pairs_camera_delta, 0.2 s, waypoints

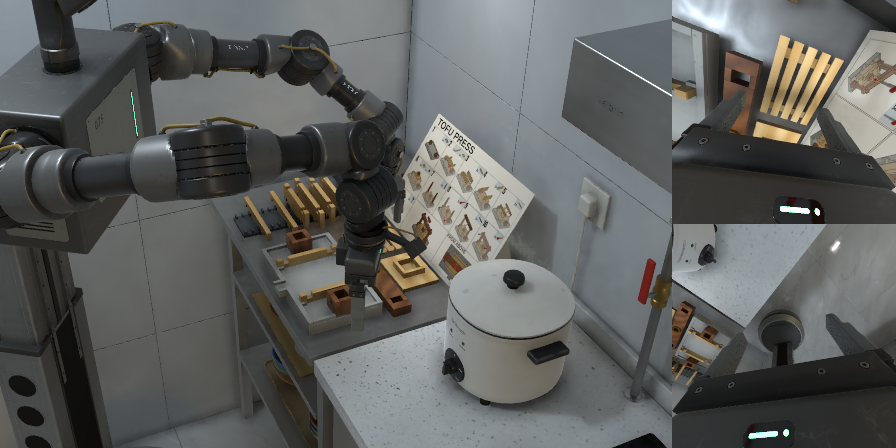R 47 126 1484, 0 83 56, -19 55 -81, 110. L 105 -3 2219, -4 84 55, 86 -25 44, 100. Base. Camera 1316, 0 -83 -56

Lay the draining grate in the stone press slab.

R: position x=+0 y=+1 z=+0 | L: position x=+8 y=+11 z=+26 rotation rx=+0.8 ry=+5.6 rz=+1.7 | base forward=+0 left=+0 turn_left=+0.0
